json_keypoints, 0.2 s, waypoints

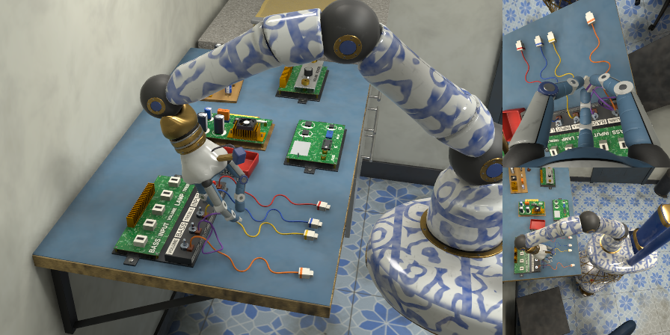R 482 90 100, -47 -2 -88, 65 67 -36, 13, tips 0 -12 147, 14 7 148, -14 6 147. Base. Camera 234 990 830, 19 -80 -56, -97 -23 1
{"arm": {"points": [538.2, 91.9, 205.5, 471.0, 79.0, 105.5, 492.4, 101.0, 93.7], "thumb": [0.0, -12.5, 146.8], "index": [14.1, 6.5, 147.6], "middle": [-13.9, 6.4, 147.3]}, "base": [0.0, 0.0, 0.000]}

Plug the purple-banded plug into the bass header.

{"arm": {"points": [553.5, 89.8, 211.9, 500.5, 86.2, 103.8, 513.0, 101.5, 99.1], "index": [-10.4, 3.5, 135.6], "middle": [10.6, 3.4, 134.8]}, "base": [0.1, 0.0, 0.000]}
